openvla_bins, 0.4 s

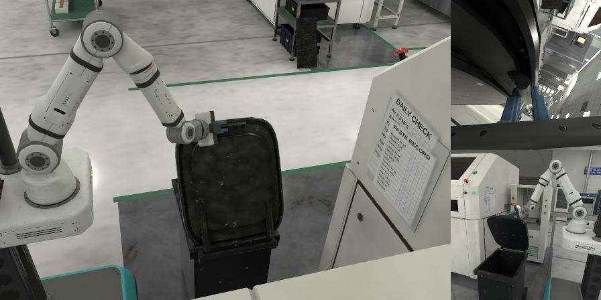R -7 -82 1470, 58 -12 81, -12 -99 -7, 16. Camera 1824, 3 -79 -61

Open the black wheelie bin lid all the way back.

146 151 59 170 120 137 0
